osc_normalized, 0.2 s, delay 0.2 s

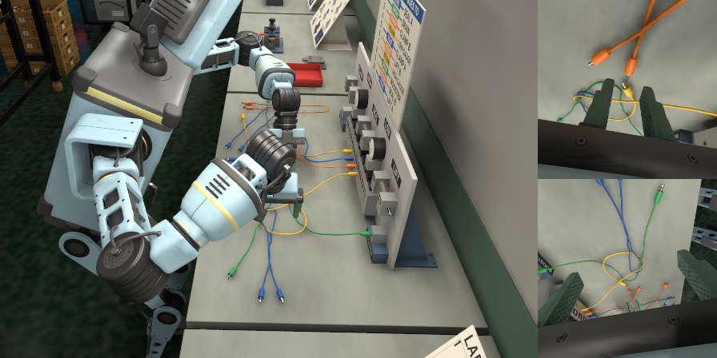R 406 -342 239, 0 34 -94, -100 1 0, 110. L 465 67 64, 3 -50 -87, 100 7 -1, 31. Base. Camera 393 -1113 912, 1 80 -60, 100 0 2

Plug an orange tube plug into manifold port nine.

[0.000, 0.000, 0.000, 0.000, 0.000, 0.000, -0.99, -0.001, -0.015, -0.093, 0.000, 0.000, 0.000, 0.43, 0.000, 0.000, 0.000]
